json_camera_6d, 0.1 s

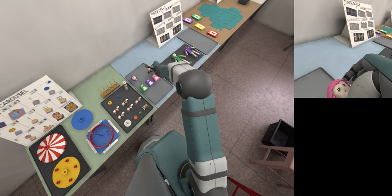R 26 -233 869, -46 18 87, 38 -84 38, 26, tips 15 18 124, 15 74 125, 7 45 63. Base. Head 53 66. Camera 1601, 0 -41 -91
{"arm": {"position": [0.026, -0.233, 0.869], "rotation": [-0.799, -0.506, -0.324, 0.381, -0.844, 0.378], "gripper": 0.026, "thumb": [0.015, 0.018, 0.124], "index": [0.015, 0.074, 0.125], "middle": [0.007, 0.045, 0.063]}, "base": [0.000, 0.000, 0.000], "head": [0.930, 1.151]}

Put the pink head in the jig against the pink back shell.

{"arm": {"position": [0.025, -0.233, 0.867], "rotation": [-0.800, -0.505, -0.323, 0.382, -0.845, 0.375], "gripper": 0.010, "thumb": [0.016, 0.029, 0.122], "index": [0.016, 0.063, 0.123], "middle": [0.007, 0.045, 0.063]}, "base": [0.021, 0.000, 0.012], "head": [0.929, 1.150]}
